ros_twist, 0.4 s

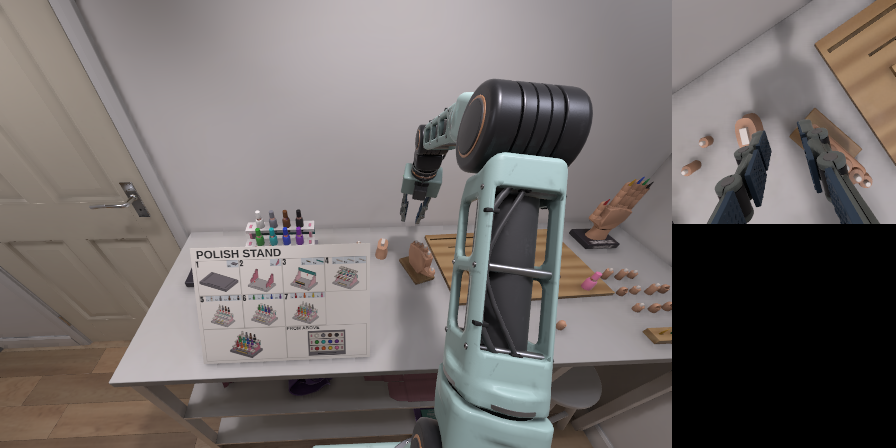R 651 -125 190, 23 -6 -97, -29 -96 -1, 31. Base. Head -2 40. Camera 5 132 712, 76 -3 -65, -3 -100 0

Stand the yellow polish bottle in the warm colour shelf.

twist: {linear: {x: 0.028, y: -0.233, z: -0.026}, angular: {x: -0.05, y: -0.12, z: -0.18}}
gripper: {position: 0.031}
cmd_vel: {linear: {x: 0.000, y: 0.000}, angular: {z: 0.000}}
head: {pan: 0.00, tilt: 0.00}
